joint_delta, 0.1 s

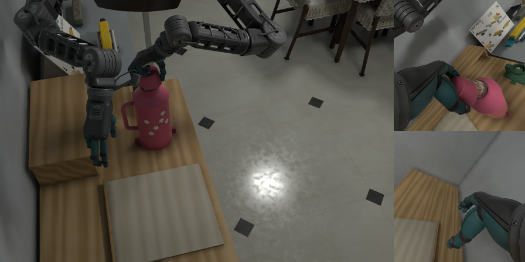R joints 85 5 -73 56 45 -80 57, 718 2 430, 1 0 -100, 99 -13 1, 83, tips 15 -2 124, 24 96 125, 6 95 125, -10 41 66. L joints 45 45 -47 128 86 -81 -26, 357 69 358, 1 1 -100, 10 100 1, 68, tips 16 -6 125, 24 -89 125, 6 -90 125, -10 -43 56. Torso joints 486. Base. Camera 1380 248 1263, -66 -1 -75, -2 100 0

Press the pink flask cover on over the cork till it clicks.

R500500500499500500500501t500500500i500500500m500500500r500500500 L501490489527516484489486t501479499i499511500m500511499r500500500
